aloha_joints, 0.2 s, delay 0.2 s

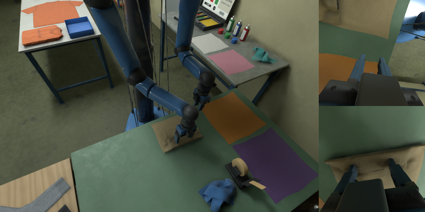R joints -28 20 69 0 -89 28, 499 8 186, 1 0 -100, 0 -100 0, 79. L joints -7 -10 113 0 -103 -82, 369 179 227, 0 0 -100, -100 -1 0, 34. Torso joints 800. Base. Camera 834 -309 1007, -56 27 -78, 42 91 2
[-0.127, -0.176, 1.968, 0.002, -1.791, -1.434, 0.36, -0.493, 0.345, 1.208, -0.006, -1.547, 0.489, 0.84, 0.800, 0.000, 0.000, 0.000]

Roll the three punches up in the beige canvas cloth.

[-0.127, -0.175, 1.968, 0.002, -1.792, -1.434, 0.36, -0.503, 0.313, 1.244, 0.001, -1.557, 0.499, 0.84, 0.800, 0.000, 0.000, 0.000]
